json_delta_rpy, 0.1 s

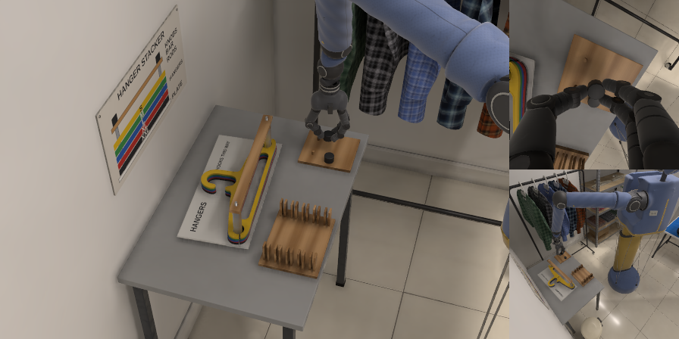R -102 -940 864, 0 -1 -100, -77 64 0, 19, tips 0 -21 175, 15 23 178, -15 19 178. Base. Camera 1211 302 2504, -45 -55 -71, -75 66 -3

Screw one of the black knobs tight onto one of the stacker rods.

{"arm": {"position": {"x": 8.8, "y": -8.9, "z": 9.6}, "rotation": {"roll": -0.1, "pitch": -0.1, "yaw": 8.8}, "grip": 0.03}}
